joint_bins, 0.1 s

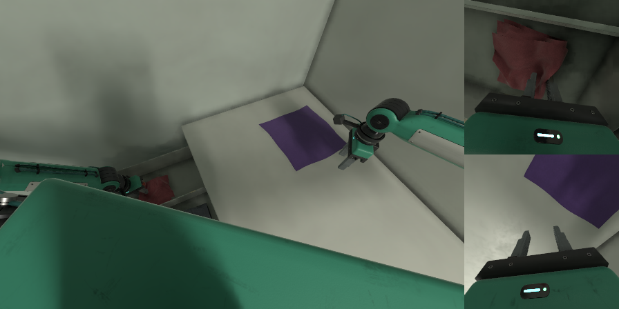R joints 73 53 -89 105 81 -79 -31, 547 -269 916, -4 5 -100, 99 -12 -5, 50. L joints 32 79 -93 102 50 -24 -96, 330 483 672, 18 -13 -97, -60 77 -21, 22. Torso joints 703. Base. Head 14 57. Camera 122 18 1480, 52 13 -84, 24 -97 0

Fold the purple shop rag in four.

128 128 128 128 128 128 128 117 130 129 129 131 128 119 129 51 128 128 128 128 128 128
